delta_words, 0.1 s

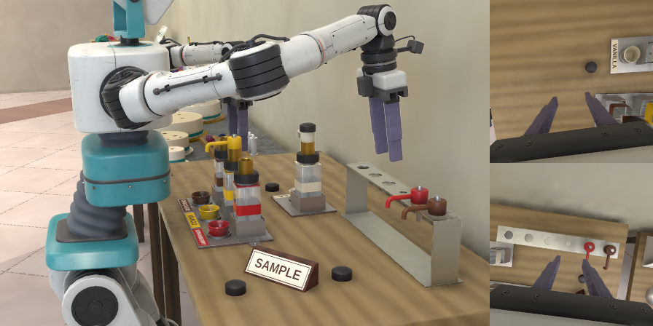R 279 319 1283, 13 99 4, 23 1 -97, 55. L -30 421 1822, 1 100 0, 35 0 -94, 69. Base. Camera 1364, -1 25 97, 100 3 0

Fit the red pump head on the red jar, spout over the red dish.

R right 40 down 12 near 30 tipright 2 L right 0 B500500500
